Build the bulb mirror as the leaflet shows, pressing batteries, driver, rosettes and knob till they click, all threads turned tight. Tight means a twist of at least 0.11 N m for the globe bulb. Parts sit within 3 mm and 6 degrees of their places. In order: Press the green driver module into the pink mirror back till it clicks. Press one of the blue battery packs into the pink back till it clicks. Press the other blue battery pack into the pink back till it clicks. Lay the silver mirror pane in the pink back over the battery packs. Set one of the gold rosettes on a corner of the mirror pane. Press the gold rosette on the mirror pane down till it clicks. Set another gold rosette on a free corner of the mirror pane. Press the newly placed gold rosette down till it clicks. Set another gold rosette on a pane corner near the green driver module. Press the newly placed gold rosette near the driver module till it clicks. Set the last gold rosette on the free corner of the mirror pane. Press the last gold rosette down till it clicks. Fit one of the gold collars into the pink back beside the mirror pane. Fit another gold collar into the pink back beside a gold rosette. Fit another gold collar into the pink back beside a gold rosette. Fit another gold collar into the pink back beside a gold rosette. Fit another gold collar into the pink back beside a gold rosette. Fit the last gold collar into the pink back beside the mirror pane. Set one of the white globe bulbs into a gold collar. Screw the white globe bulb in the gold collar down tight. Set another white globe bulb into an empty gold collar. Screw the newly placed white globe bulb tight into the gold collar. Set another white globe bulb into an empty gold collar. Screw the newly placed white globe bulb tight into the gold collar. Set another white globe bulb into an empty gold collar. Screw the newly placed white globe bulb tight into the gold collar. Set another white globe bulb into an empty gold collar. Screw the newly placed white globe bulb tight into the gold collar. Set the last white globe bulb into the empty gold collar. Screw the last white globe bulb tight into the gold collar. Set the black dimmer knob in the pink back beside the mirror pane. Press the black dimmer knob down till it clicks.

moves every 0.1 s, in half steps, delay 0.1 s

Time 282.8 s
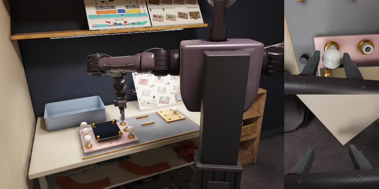C520 R642638566500600500527500596069e689541515 L463653565500600500523500403046e447553500

L501498496500406500500
L500498498500386500500
L500498498500384500500
L501498496500382500500
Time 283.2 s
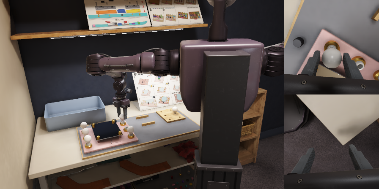C520 R642638566500600500527500596069e689541515 L463653565500600500581500441046e447553500

L502498498502382500500
L502498498502384500500
L500498498500384500500
L500498498500382500500
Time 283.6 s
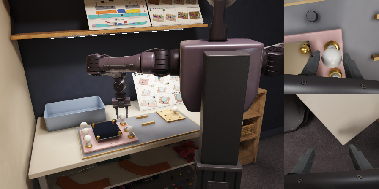C520 R642638566500600500527500596069e689541515 L463653565500600500597500526046e446553500

L503498497500382500500
L502498498500384500500
L502498498500384500500
L503498497500384500500
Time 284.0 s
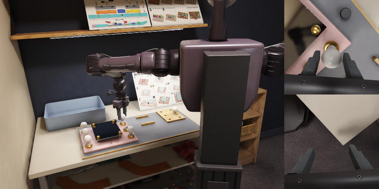C520 R642638566500600500527500596069e689541515 L463653565500600500540500592046e446553500

L500498498500384500500
L500498498500382500500
L502498498500382500500
L502498498500384500500
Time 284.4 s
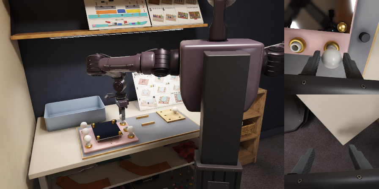C520 R642638566500600500527500596069e689541515 L463654565500600500453500588046e446554500

L500498498500384500500
L501498496500384500500
L500498498500382500500
L500498498500382500500
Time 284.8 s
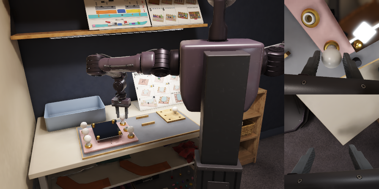C520 R642638566500600500527500596069e689541515 L463653565500600500402500519046e446554500

L503498497500392500497
L502498498500434500496
L500498498500476500500
hold
